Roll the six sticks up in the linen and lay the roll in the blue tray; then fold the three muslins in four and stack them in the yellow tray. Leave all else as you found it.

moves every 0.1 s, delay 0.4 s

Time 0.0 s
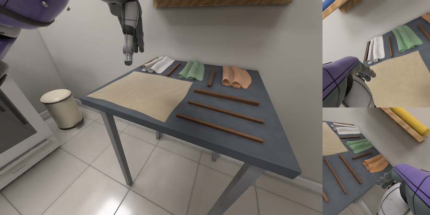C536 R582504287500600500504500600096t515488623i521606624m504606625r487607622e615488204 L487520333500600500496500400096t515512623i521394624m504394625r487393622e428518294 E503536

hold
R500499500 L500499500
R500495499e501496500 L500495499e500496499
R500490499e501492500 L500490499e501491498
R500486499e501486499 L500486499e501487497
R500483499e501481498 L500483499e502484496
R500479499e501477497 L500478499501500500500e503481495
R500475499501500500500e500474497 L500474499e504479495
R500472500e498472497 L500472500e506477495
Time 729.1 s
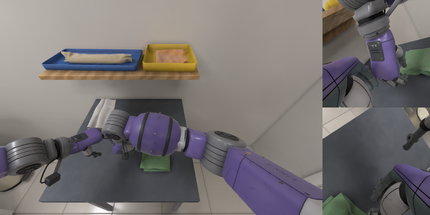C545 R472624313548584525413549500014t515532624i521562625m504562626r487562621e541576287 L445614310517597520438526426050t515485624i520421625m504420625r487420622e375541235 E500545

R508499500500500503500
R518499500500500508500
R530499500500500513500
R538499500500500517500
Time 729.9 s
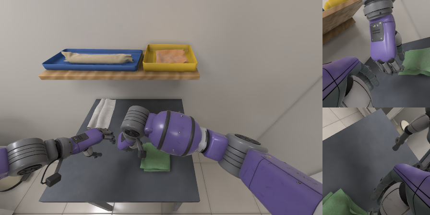C545 R478620313531591526405532500015t515532624i521562625m504562626r487562621e556578285 L445614310517597520437526426050t515485624i521421625m504420625r487420622e376541235 E500545

R541500499500500519500 L531506500496497503500
R541500500499500519500 L539507501495496503500t500502500i500498500m500499500r500498500e513533523
R542502500499500519500 L544508501494495504500e519539528
R542503500500500519500 L543508501494495505500e524539530
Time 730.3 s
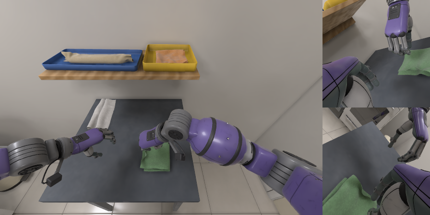C545 R494620313506596526400506500015t515532624i521562625m504562626r487562621e581581273 L447615310516597519438525426050t515485624i521421625m504420625r487420622e376542236 E500545

R544506500500500519500 L544508501494495504500m500499500e529540531
R543509500499500518500 L544508501495495504500e533538531
R543510500499500519500 L545508501495495504500
R543510500500500519500 L543509500494496505500t500502500i500498500m500498500r500498500
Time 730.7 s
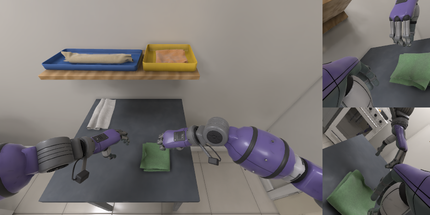C545 R510620312480595525402479500015t515532624i521562625m504562626r487562621e601576258 L461618310511599513441517421052t515487624i521419625m504420625r487419622e381555244 E500545

R543511499500500519500 L536510500495496504500
R542511499500500519500 L528511500497497503500
R536512499500500517500 L516513500
R529514499500500514500t500497500i500503501m500503500r500504500 L508515500
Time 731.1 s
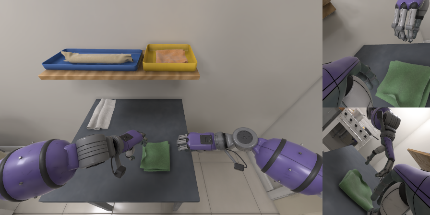C545 R527622312456586525411454500015t515532624i521562625m504562626r487562621e610574244 L479621310504600505446507416053t515487624i521419625m504419625r487418622e394571257 E500545

R519516499500500511500t500496500i500504501m500504500r500505500 L504515500
R512517499499500509500t500497500i500503500m500503500r500503500 L503514500
R510518500499500507500t500495500i500505500m500505500r500505500 L503513500
R510517500500500506500t500498500i500502500m500502500r500502500 L502510500
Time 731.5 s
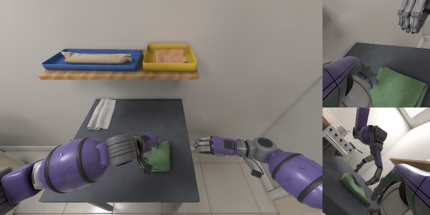C545 R543625312435572526426433500015t515532624i521562625m504562626r487562621e607580237 L491626310500600500450500414057t515489624i521417625m504417625r487416622e407580264 E500545

R510517499500499506500t500493500i500506500m500506500r500506500 L501507500
R510517500500499506500t500494500i500506500m500506500r500506500 L500504500
R508514500499500505500 L500503500
R506510500499500503500r500502500 L500503500
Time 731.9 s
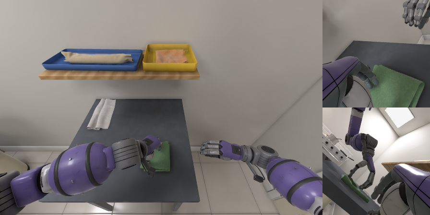C545 R549631312427563526435424500022t515529624i521565625m504565626r487566621e601586239 L492631310500600500450500414057t515489624i521417625m504417625r487416622e409582262 E500545

hold
R500502500500500500500 L500502500
hold
R500500500
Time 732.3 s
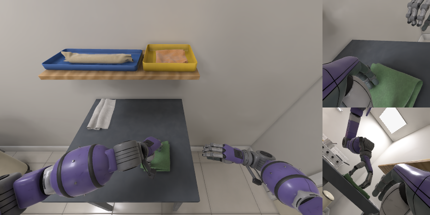C545 R554638311421555526443418500037t515521624i521573626m504573626r487574621e594589245 L493634310500600500450500414057t515489624i521417625m504417625r487416622e410583262 E500545

hold
hold
L503500500
L507500500e505500505
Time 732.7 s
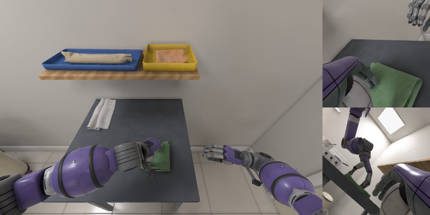C545 R555639311420554526444417500038t515521624i521573626m504573626r487574621e593590247 L493635310500600500450500414057t515489624i521417625m504417625r487416622e410583262 E500545

L512500500
L514500500
L516500500
L516500500
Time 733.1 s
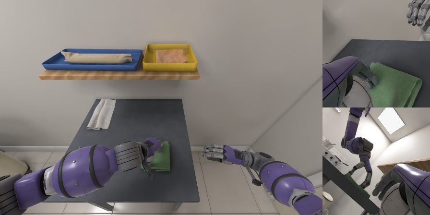C545 R555639311420554526444417500038t515521624i521573626m504573626r487574621e593590247 L493635310500600500450500414057t515489624i521417625m504417625r487416622e410584262 E500545

L517500500
L516500500
L516500500
L516500500
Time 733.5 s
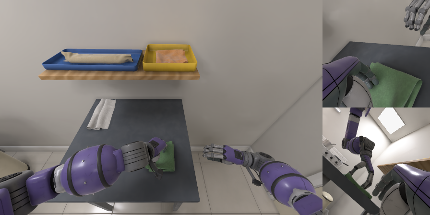C545 R555639311420554526444417500038t515521624i521573626m504573626r487574621e593590247 L499635310500600500450500414057t515489624i521417625m504417625r487416622e414585264 E500545

L516500500
L516500500
L517500500
L516500500e514501506
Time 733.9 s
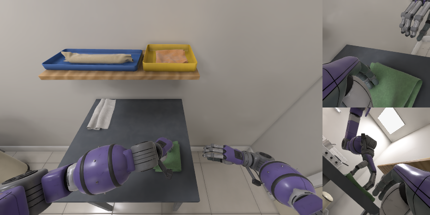C545 R555639311420554526444417500038t515521624i521573626m504573626r487574621e593590247 L506635310500600500450500414057t515489624i521417625m504417625r487416622e421588266 E500545

L516500500
L516500500
L516500500
L516500500
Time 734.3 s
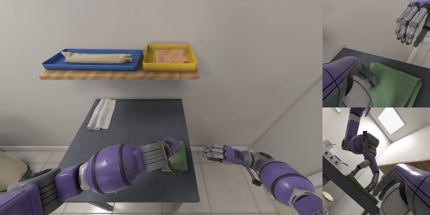C545 R555639311420554526444417500038t515521624i521573626m504573626r487574621e593590247 L512635310500600500450500414057t515489624i521417625m504417625r487416622e427590268 E500545

L516500500
L516500500
L513500500
L509500500
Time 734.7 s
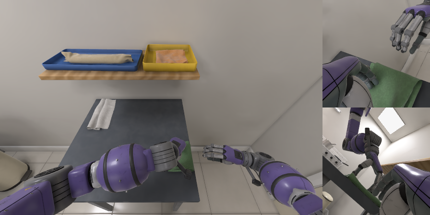C545 R555639311420554526444417500038t515521624i521573626m504573626r487574621e593590247 L518635310500600500450500414057t515489624i521417625m504417625r487416622e433591269 E500545

L505500500
hold
hold
hold
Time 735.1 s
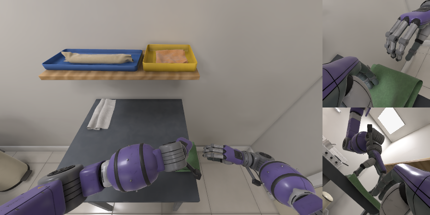C545 R555639311420554526444417500038t515521624i521573626m504573626r487574621e593590247 L525635310500600500450500414057t515489624i521417625m504417625r487416622e439591270 E500545

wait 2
L499497500
L498492500
L497487500
L495484500e494494506
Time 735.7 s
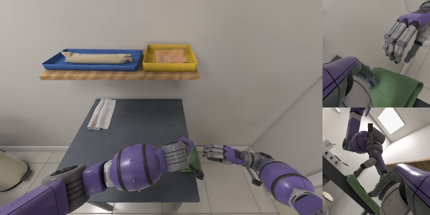C545 R555639311420554526444417500038t515521624i521573626m504573626r487574621e593590247 L527635310500600500450500414057t515489624i521417625m504417625r487416622e441592270 E500545

R497500500 L488484501500501499500
R494500500 L480486501501502499500
R489501500 L470488501503503498500
R486501500 L463490501503505498500t500499500i500501500r500502500
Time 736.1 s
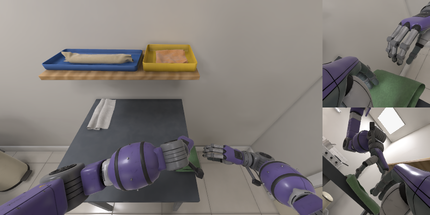C545 R555639311420554526444417500038t515521624i521573626m504573626r487574621e593590247 L526632310500600501450500414057t515489624i521417625m504417625r487416622e440591271 E500545

R485500500e494507494 L460492502503505497500t500494500i500503500m500501500
R485500500e494507494 L460492502504505497500t500499500i500502500m500502500
R485500500e496505495 L460492502504504497500t500496500i500502500
R485500500e498503496 L459492502504505498500t500502500i500499500
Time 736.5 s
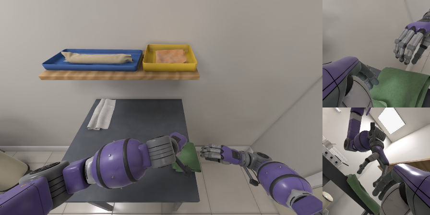C545 R552639312420554526444417500038t515521624i521573626m504573626r487574621e592590246 L518626310502600503447503415057t515489624i521417625m504417625r487416622e431588271 E500545

R485500499 L460492502503505498500
R485500500 L460492503503504497500t500502500i500499500
R486500500 L461493503503502498500e465472482
R486499500 L465495504502500499500
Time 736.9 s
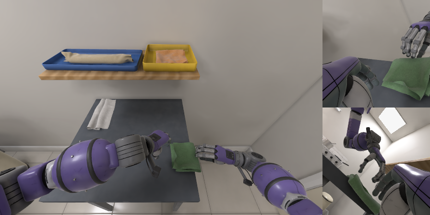C545 R545639312420554526444417500038t515521624i521573626m504573626r487574621e591592244 L499622311507599509441511420051t515485624i521420625m504419625r487418622e412582266 E500545

R489499499 L468497506500497499500
R493498500t500502500i500497500m500497500r500497500 L471498507499494500500
R498497500t501505499i500497499m500498499r500493500 L472498507499492501500
R501496500t500502500i500497500m500498500r500498500 L471499507499492501500t500503500i500498500m500497500r500497500
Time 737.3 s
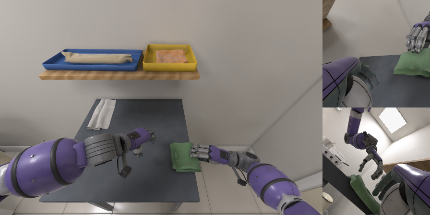C545 R540639312420554526444417500038t515521624i521573626m504573626r487574621e589594243 L485619312510599513438516423054t515487624i521419625m504419625r487418622e396572258 E500545

R503496500t500502500i500498500m500499500r500495500 L471499508499493500500i500497500
R503496500t501507499i500495500m500497500 L471499508499493500500t500503500
R502497500t500503500i500496500m500496500r500498500 L471499507499493501500
R502497500t500502500i500498500m500499500r500497500 L473499507500493501500
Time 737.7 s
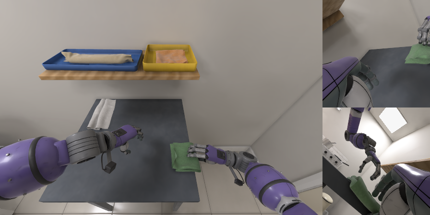C545 R536639312420554526444417500034t515523624i521571625m504571625r487571621e589594242 L473618315509599513443516419054t515487624i521419625m504419625r487418622e389565253 E500545

Rt500508499i500495499m500497499r500496500 L478499506500494501500
R501499500t500502501i500496500m500495500r500496500 L484500504500496501500
R501499500t500502501i500496500 L491500502499498500500
R501498500t500500501m500496501
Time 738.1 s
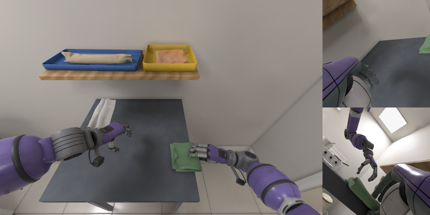C545 R537637312420554526444417500025t516528623i521567625m504569625r487566621e590594241 L460617318507599513452515413059t515490624i521416625m504416625r487415622e384559248 E500545

Rt500507498i500496499m500499499r500496500
Rt501516495i500492497m500496498r500495500
Rt502520493i499489497m500495498
Rt502517494i499490497
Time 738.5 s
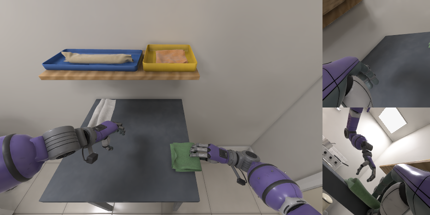C545 R538636312420554526444417500017t515531624i521562625m504563625r487562621e590594241 L453617320506599512458514411060t515490624i521416625m504416625r487415622e382557246 E500545

R501500500m500496499r500499500
R501501500t501510496i500492497r500498500
R501501500
R501501500t501511496i500491497m500497499r500498500
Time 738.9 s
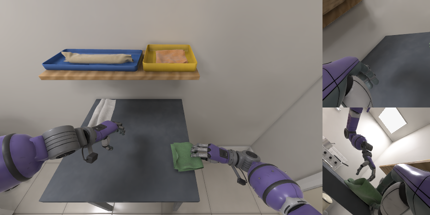C545 R538636312420554526444417500001t516542621i521557624m504560624r487558622e591593240 L453617320506599512458514411060t515490624i521416625m504416625r487415622e382556246 E500545

R501501500t501512495i500490497m500496499
R501501500t501513495
R501501500t501514494i499488496m501496499r500499500
hold
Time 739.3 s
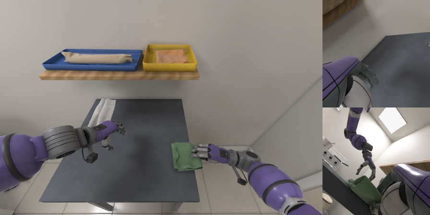C545 R538636312420554526444417500000t516543621i521557624m504559624r487556622e591593241 L453617320506599512457514411060t515490624i521416625m504416625r487415622e382557246 E500545

Rm500495498r500498500
hold
Ri499488495
Rt502515494
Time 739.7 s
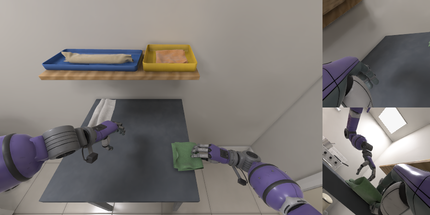C545 R539637312420554526444417500000t516543622i521557625m504557624r487554622e590593241 L453617320506599512457514411060t515490624i521416625m504416625r487415622e382557246 E500545

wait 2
R499498500500500501500i499487495
R499496500
R498493501500500502500
R498490501500500502500
R496488500
R495486500
R493483501500500499500e511494494
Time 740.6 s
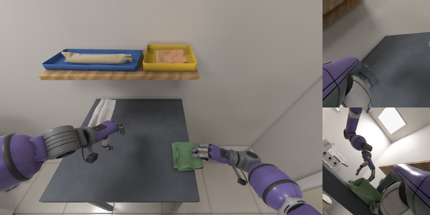C545 R539636312420554526445417500000t516543622i521557625m503557624r487553622e590593241 L453617320506599512457514411060t515490624i521416625m504416625r487415622e382557246 E500545

R492480502500500497500e513493494
R492480501500500496500e512493494
R492480501500500497500e510493495
R492481501500500497500
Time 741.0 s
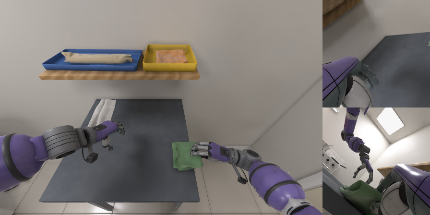C545 R537631312419552526446416500000t516543622i521557625m503557624r487553622e592593239 L453617320506599512457514411060t515490624i521416625m504416625r487415622e382557246 E500545

R492481501500500497500
R493484501501500497500
R496489500
R498494500
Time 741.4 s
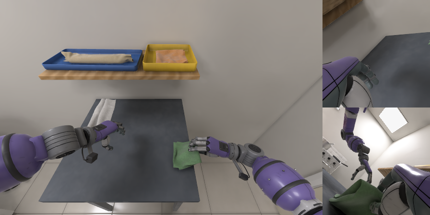C545 R534624312421556526442418500000t516543622i521557625m503557624r487553622e597590236 L453617320506599512457514411060t515490624i521416625m504416625r487415622e382556246 E500545

hold
hold
hold
hold
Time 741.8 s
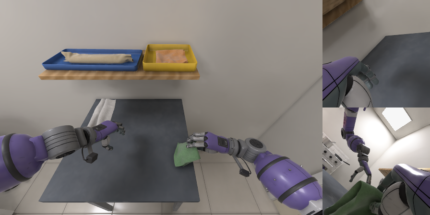C545 R531617313424559526438421500000t516543622i521557625m503557624r487553622e600587236 L453617320506599512457514411060t515490624i521416625m504416625r487415622e382556246 E500545

hold
Re497502499
Re491508496
Re485513494
Re483515494
R499496501499500499500e484513495
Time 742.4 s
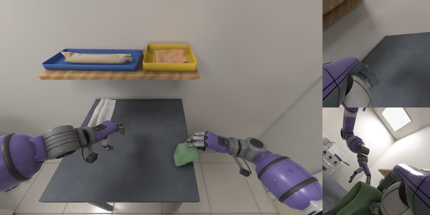C545 R531616313424559526439421500000t516543622i521557625m503557624r487553622e600587236 L453617320506599512457514411060t515490624i521416625m504416625r487415622e382556246 E500545

R498491501e491507497
R497483502500500498500
R495476503
R494471504500500498500
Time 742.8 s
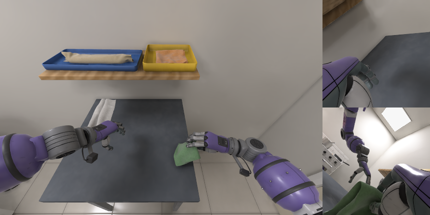C545 R531616313424559526439421500000t516543622i521557625m503557624r487553622e595592234 L453617320506599512457514411060t515490624i521416625m504416625r487415622e382557246 E500545

R494470504500500498500
R494470503500500498500
R493470503501500498500
R494471503499502498500
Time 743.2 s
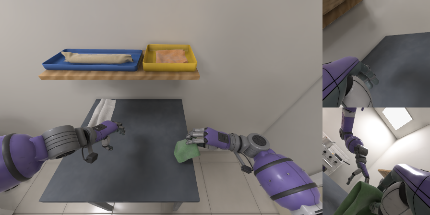C545 R530611313425561526437422500000t516543622i521557625m503557624r487553622e594593233 L453617320506599512457514411060t515490624i521416625m504416625r487415622e382556246 E500545

R494472504497504499500
R494474505494507499500e513487504
R493476506492511499500
R494478506491513499500
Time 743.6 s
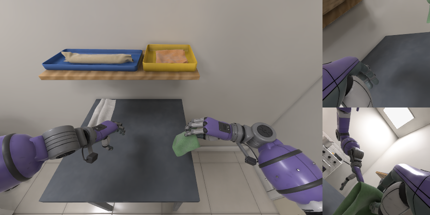C545 R527597315427564526434425500000t516543622i521557625m503557624r487553622e597590236 L453617320506599512457514411060t515490624i521416625m504416625r487415622e382556246 E500545

R493478505490514500500
R493477505489514500500
R493477506489514500500
R494478506490514500500
